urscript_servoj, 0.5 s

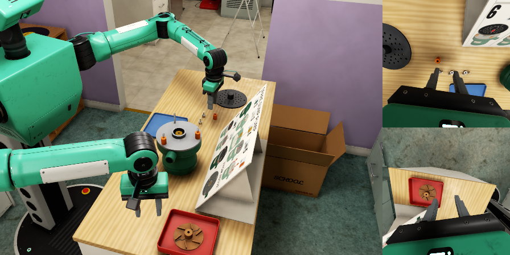R joints 112 33 -109 79 -71 86 -78, 687 -216 179, 1 0 -100, -86 -50 -1, 42. L joints 101 62 -100 95 95 -89 33, 598 415 100, 0 0 -100, 1 -100 0, 36. Torso joints 605. Base. Camera 1014 -631 873, -34 70 -63, 90 45 1
servoj([1.9474, 0.5760, -1.9099, 1.3800, -1.2469, 1.4990, -1.3578]) # right
rq_move(157) # right
servoj([1.7549, 1.0876, -1.7511, 1.6631, 1.6511, -1.5475, 0.5740]) # left
rq_move(173) # left
set_torso([0.605])
set_base([0.000, 0.000, 0.0000])

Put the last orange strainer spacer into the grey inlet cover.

servoj([1.6825, 1.1193, -1.7621, 1.6202, 1.6128, -1.4807, 0.4759]) # left
set_base([0.000, 0.000, -0.0002])
